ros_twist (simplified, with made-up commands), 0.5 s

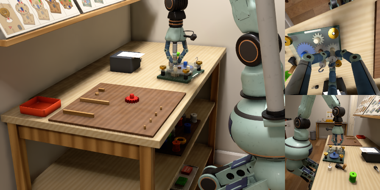R 313 -201 87, -1 0 -100, 77 64 -1, 17, tips 0 -16 146, 14 8 147, -15 9 146. Base. Camera -100 1387 554, 32 -88 -36, -94 -33 -1

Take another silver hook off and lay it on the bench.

twist: {linear: {x: -0.005, y: 0.106, z: -0.006}, angular: {x: 0.00, y: 0.00, z: 0.00}}
gripper: {position: 0.002}
thumb: {thumb_x: 0.000, thumb_y: 0.000, thumb_z: 0.000}
index: {index_x: 0.000, index_y: 0.000, index_z: 0.000}
middle: {middle_x: 0.000, middle_y: 0.000, middle_z: 0.000}
cmd_vel: {linear: {x: 0.000, y: 0.000}, angular: {z: 0.000}}
